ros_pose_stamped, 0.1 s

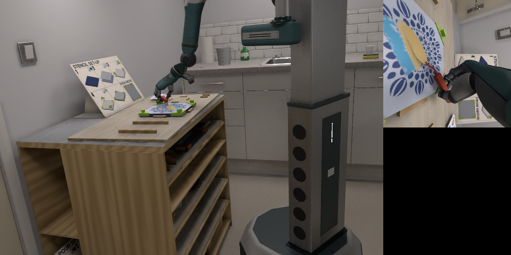R 540 335 909, 50 -17 -85, 31 95 -1, 13, tips 15 32 125, 24 60 125, 6 59 125. Base. Camera -869 1216 1227, 77 -57 -28, -61 -79 -9
pose: {position: {x: 0.5405, y: 0.3350, z: 0.9089}, orientation: {x: 0.152, y: 0.949, z: -0.047, w: 0.273}}
gripper: {position: 0.0126}
thumb: {thumb_x: 0.0151, thumb_y: 0.0320, thumb_z: 0.1246}
index: {index_x: 0.0241, index_y: 0.0603, index_z: 0.1248}
middle: {middle_x: 0.0062, middle_y: 0.0589, middle_z: 0.1251}
base: {forward: 0.0000, left: 0.0000, turn_left: 0.000}

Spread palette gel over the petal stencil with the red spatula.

pose: {position: {x: 0.5383, y: 0.3454, z: 0.9088}, orientation: {x: 0.146, y: 0.950, z: -0.044, w: 0.274}}
gripper: {position: 0.0000}
thumb: {thumb_x: 0.0153, thumb_y: 0.0513, thumb_z: 0.1177}
index: {index_x: 0.0231, index_y: 0.0541, index_z: 0.1228}
middle: {middle_x: 0.0055, middle_y: 0.0466, middle_z: 0.1194}
base: {forward: -0.0001, left: 0.0000, turn_left: 0.000}
